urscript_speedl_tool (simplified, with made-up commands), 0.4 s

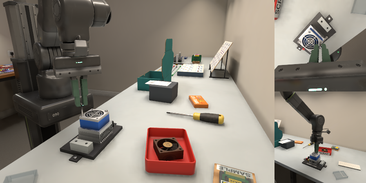R -154 162 454, 0 100 0, -86 0 -51, 8. Camera 1089, 0 29 96, 100 1 0

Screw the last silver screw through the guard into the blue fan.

speedl(in_tool([-0.001, 0.000, 0.015, 0.00, 0.00, 0.00]), a=5)
rq_move(254)
